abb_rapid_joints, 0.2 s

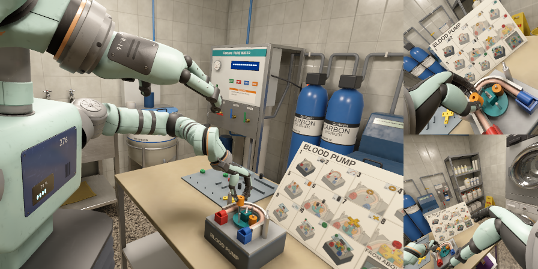R joints 75 91 -12 133 -108 83 -91, 374 -156 476, 22 80 -56, 96 -29 -4, 81, tips 13 -10 103, 18 89 104, 3 90 105. L joints 71 52 -59 113 81 -115 140, 532 148 149, 10 -15 -98, -87 -49 -2, 14, tips 13 -25 104, 20 -52 105, 4 -53 105. Torso joints 265. Base. Camera 402 -474 516, 1 96 -28, 100 0 5
T_ROB_R: MoveAbsJ [74.6,91.0,-12.1,132.7,-107.7,82.9,-91.2], vmax, fine, tool0;
T_ROB_R: g_MoveTo 80.6;
T_ROB_R: Set_thumb [12.6,-10.3,103.3];
T_ROB_R: Set_index [17.8,89.0,104.3];
T_ROB_R: Set_middle [3.4,89.6,105.3];
T_ROB_L: MoveAbsJ [71.1,52.0,-58.9,112.6,81.2,-115.1,140.2], vmax, fine, tool0;
T_ROB_L: g_MoveTo 14.3;
T_ROB_L: Set_thumb [12.7,-25.5,103.8];
T_ROB_L: Set_index [20.2,-52.2,105.1];
T_ROB_L: Set_middle [4.4,-52.5,105.3];
Set_torso [265.2];
Set_base [0.0,0.0,0.0];

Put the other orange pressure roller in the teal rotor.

T_ROB_L: MoveAbsJ [70.9,52.0,-59.0,112.6,80.6,-115.1,140.2], vmax, fine, tool0;
T_ROB_L: g_MoveTo 0.0;
T_ROB_L: Set_thumb [13.8,-39.4,99.5];
T_ROB_L: Set_index [19.1,-46.1,103.4];
T_ROB_L: Set_middle [5.2,-45.1,102.5];
Set_base [0.2,0.0,0.0];
